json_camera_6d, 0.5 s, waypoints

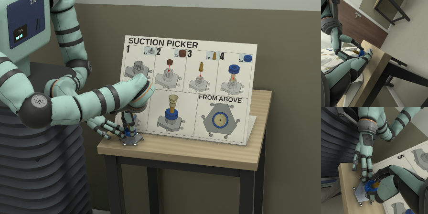R -92 71 1619, 5 89 46, -29 -42 86, 26, tips 11 21 104, 20 60 105, 5 60 105. L -181 99 1686, 23 77 60, -93 -1 38, 25, tips 47 -87 63, 23 -121 81, 4 -128 86. Base. Camera 827, -5 -89 -45
{"right": {"position": [-0.092, 0.071, 1.619], "rotation": [-0.954, 0.176, -0.242, -0.295, -0.423, 0.857], "gripper": 0.026, "thumb": [0.011, 0.021, 0.104], "index": [0.020, 0.060, 0.105], "middle": [0.005, 0.060, 0.105]}, "left": {"position": [-0.181, 0.099, 1.686], "rotation": [-0.300, 0.639, -0.709, -0.925, -0.015, 0.379], "gripper": 0.025, "thumb": [0.047, -0.087, 0.063], "index": [0.023, -0.121, 0.081], "middle": [0.004, -0.128, 0.086]}, "base": [0.000, 0.000, 0.000]}

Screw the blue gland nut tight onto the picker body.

{"right": {"position": [-0.090, 0.072, 1.618], "rotation": [-0.780, 0.314, -0.541, -0.624, -0.329, 0.709], "gripper": 0.029, "thumb": [0.011, 0.019, 0.104], "index": [0.020, 0.062, 0.105], "middle": [0.005, 0.062, 0.105]}, "left": {"position": [-0.182, 0.113, 1.698], "rotation": [-0.324, 0.654, -0.684, -0.936, -0.115, 0.334], "gripper": 0.010, "thumb": [0.047, -0.087, 0.063], "index": [0.027, -0.091, 0.101], "middle": [0.007, -0.112, 0.100]}, "base": [0.000, 0.000, 0.000]}
